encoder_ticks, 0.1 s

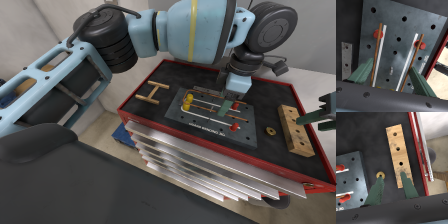R joints 146 60 -101 123 91 -84 64, 477 -265 97, 36 0 -93, -1 -100 0, 37. L joints 130 3 -90 77 103 -94 -16, 498 -46 69, 0 0 -100, -100 1 0, 79. Torso joints 402. Base. Camera 186 28 342, 59 23 -77, 37 -93 0
3706,2726,896,3449,3081,1091,2774,37,3528,2084,1029,2928,3216,977,1870,79,402,0,0,2048

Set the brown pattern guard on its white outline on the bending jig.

3706,2725,896,3449,3081,1091,2775,37,3526,2086,1028,2934,3214,978,1873,70,402,0,0,2048
